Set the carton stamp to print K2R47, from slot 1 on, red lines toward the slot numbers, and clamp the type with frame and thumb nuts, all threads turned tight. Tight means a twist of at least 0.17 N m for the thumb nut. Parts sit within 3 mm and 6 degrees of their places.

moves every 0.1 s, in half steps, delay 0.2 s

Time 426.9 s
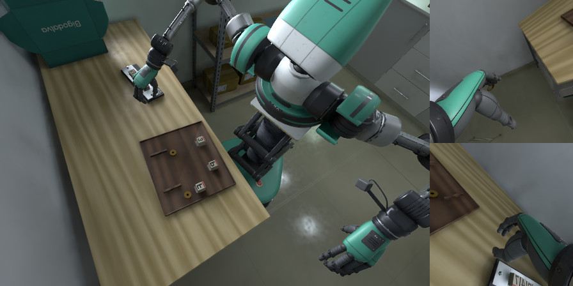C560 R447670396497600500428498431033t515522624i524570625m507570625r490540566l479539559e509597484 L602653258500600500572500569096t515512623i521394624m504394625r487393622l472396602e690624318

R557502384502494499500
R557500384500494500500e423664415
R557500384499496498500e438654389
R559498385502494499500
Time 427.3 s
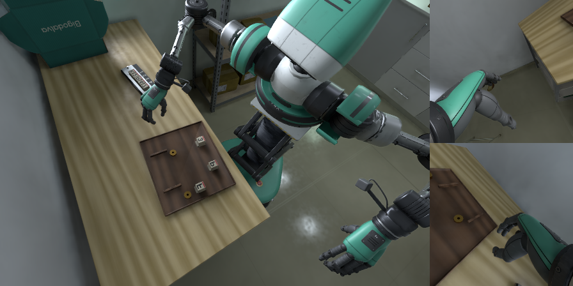C560 R459670371498600500431498428034t515522624i524571625m507571625r490540566l479539559e492620476 L602653258500600500572500569096t515512623i521394624m504394625r487393622l472396602e690624318

R561500383502494499500
R560500382500494500500
R561502383500494500500
R561500383500494500500
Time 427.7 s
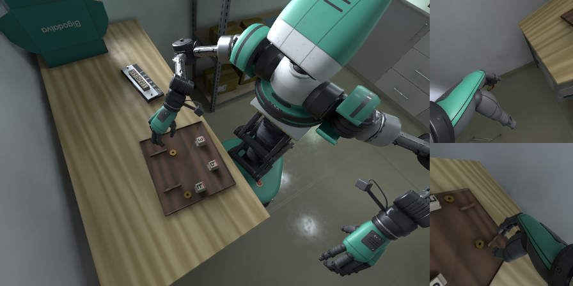C560 R471670346499600500433499426034t515522624i524571625m507571625r490540566l479539559e481648449 L602653258500600500572500569096t515512623i521394624m504394625r487393622l472396602e690624318

R559500385e510512373
R559504385e517502380
R556514393499498498500
R549524403
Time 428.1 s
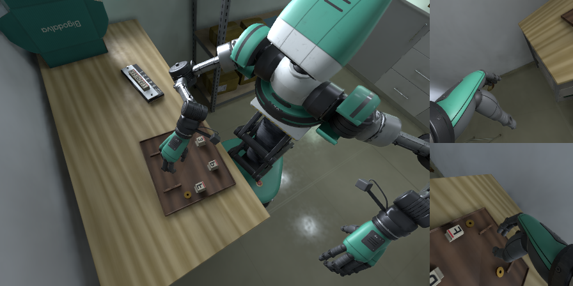C560 R484670320499600500436500424034t515522624i524571625m507571625r490540566l479539559e480654419 L602653258500600500572500569096t515512623i521394624m504394625r487393622l472396602e690624318

R532534437
R515540470
R504536492
R500524500
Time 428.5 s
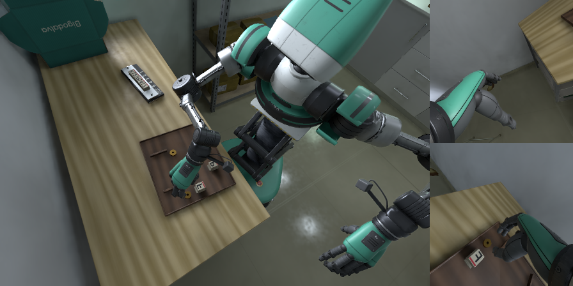C560 R493676303500600501436500423034t515522624i524571625m507571625r490540566l479539559e486655400 L602654258500600500572500569096t515512623i521394624m504394625r487393622l472396602e690624318

R498512501
R500506500
hold
hold
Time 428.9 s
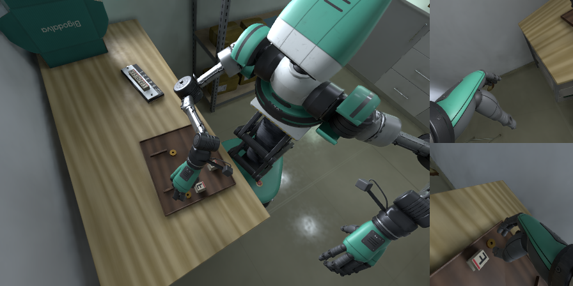C560 R493680302500600500436500423034t515522624i524571625m507571625r490540566l479539559e487657400 L602653258500600500572500569096t515512623i521394624m504394625r487393622l472396602e690624318

hold
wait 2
R497510500
R494522499500502500500
R496534498
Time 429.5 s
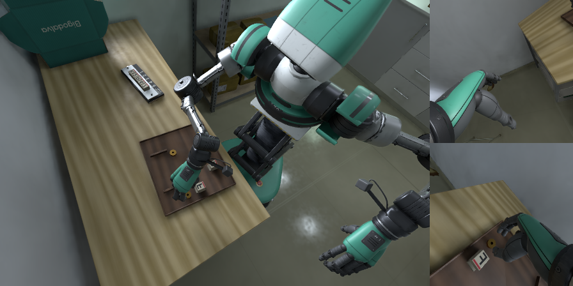C560 R493681302500600500436500423034t515522624i524571625m507571625r490540566l479539559e487658401 L602653258500600500572500569096t515512623i521394624m504394625r487393622l472396602e690624318

R496540498
R497538500
R500530500t500503500i500497500m500497500
R501522502t500509500i500492500m500495500e499502506
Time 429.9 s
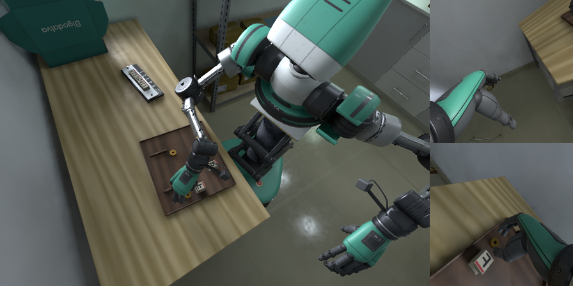C560 R492689302500600500436500423034t515522624i524571625m507571625r490540566l479539559e488660402 L602653258500600500572500569096t515512623i521394624m504394625r487393622l472396602e690624318

R500514500t500510500i500495500m500495500
R500506500t500500499i500495500m500495500
R500504500t500497500i500499500m500495500
Rt500504499i500498499m500498499
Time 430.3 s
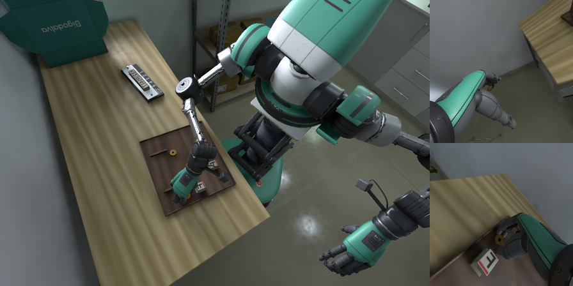C560 R492693302500600500436500423022t515528625i524566626m507566625r490540566l479539559e489661403 L602653258500600500572500569096t515512623i521394624m504394625r487393622l472396602e690624318

Rt501513497i499495498m499497498r500500498l500500498
Rt501515497i499494499m499496498r500500497
Ri499494499l501500497
R500496500m500494498r500500497
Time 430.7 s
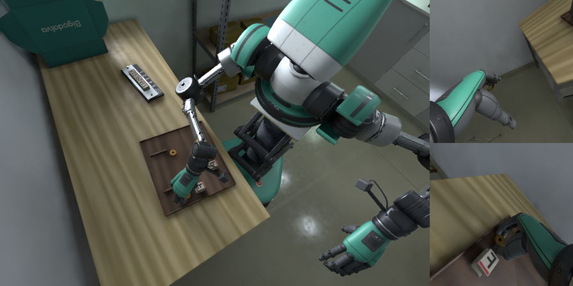C560 R492693302500600500436500423021t515528624i524564625m506564625r490540565l479539558e489661403 L602653258500600500572500569096t515512623i521394624m504394625r487393622l472396602e690624318

R500480500i499493498r500500497l501501497
R501458502
R502430506t501513497r500500497l500500498
R500410516500504500500t501513496l500500498
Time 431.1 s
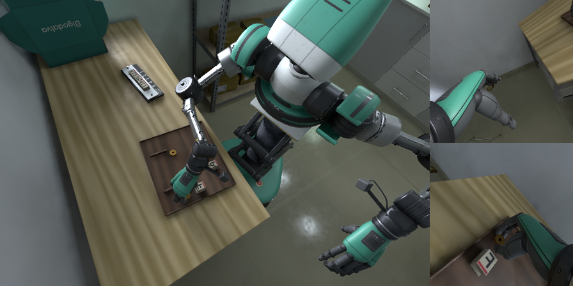C560 R492690302500600500436500423020t515529624i524564626m506564625r490540561l479540555e489661403 L602654258500600500572500569096t515512623i521394624m504394625r487393622l472396602e690624318

R496414549501518502500t501515496i499492498r500501497l500500498
R493432582501534502500i498492497m500493497l500501498
R491462599500540500500t501516495i498491497e482496545
R490486597502538499500r500501499l500501499e485502552
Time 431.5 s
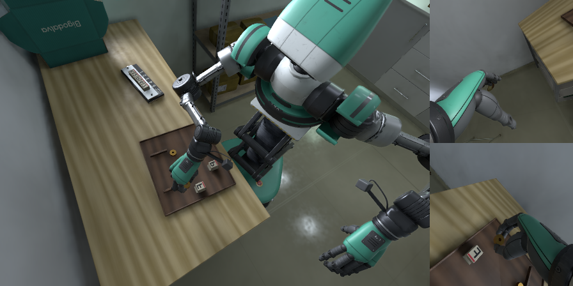C560 R491673309499600500429499430020t515529624i524564626m506564625r490540558l479540553e486656402 L602654258500600500572500569096t515512623i521394624m504394625r487393622l472396602e690624318

R492498577502526499500l500501499e490506546
R495500552502512499500r500501499e493504536
R498502527
hold
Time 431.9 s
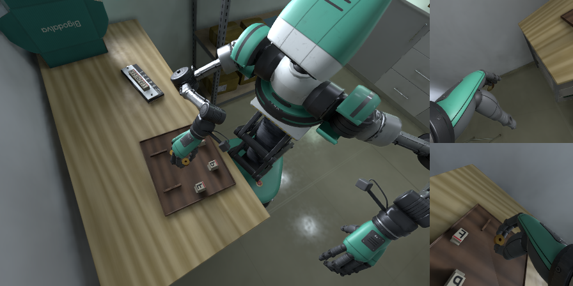C560 R490670327499600499415499448019t515529624i524564625m506564625r490542557l478541551e483656413 L602653258500600500572500569096t515512623i521394624m504394625r487393622l472396602e690624318

Rr499501499
hold
R500500500
B500494495
B499483487
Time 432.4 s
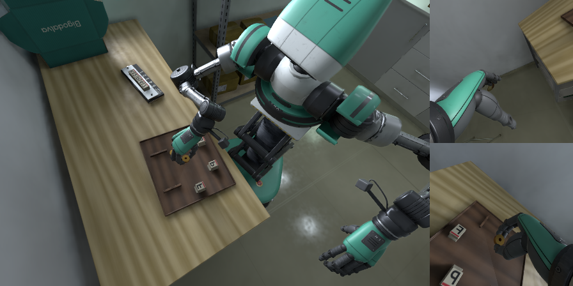C560 R490670329500600500414500448019t515529624i524564625m506564625r490543556l478542551e482657415 L602653258500600500572500569096t515512623i521394624m504394625r487393622l472396602e690624318

B497471477
B496461469
B495453462
B494447457
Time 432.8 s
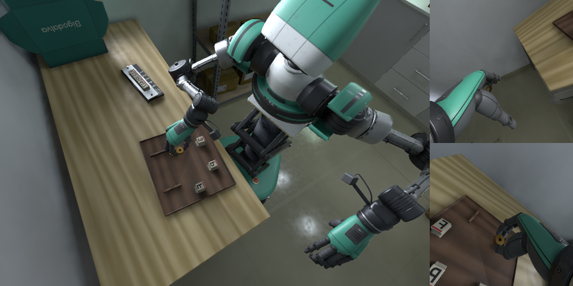C560 R481670341499600500412500453019t515529624i524564625m506564625r490543556l478542551e479657424 L590654264500600500575500566096t515512623i521394624m504394625r487393622l472396602e683624320

B494443453
B494442452
B493443453
B494446456
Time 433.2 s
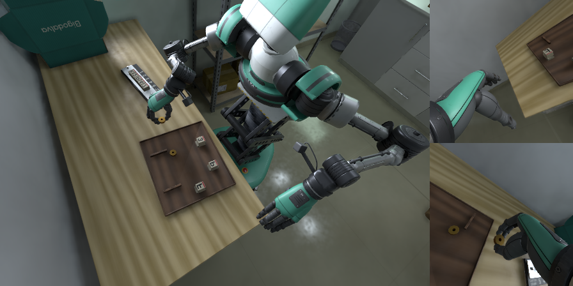C560 R460670377500600500406500465019t515529624i524564625m506564625r490543556l478542551e469657458 L558654286500600500583500555096t515512623i521394624m504394625r487393622l472396602e658624328

B495452461
B496460468
B497470475
B498481484
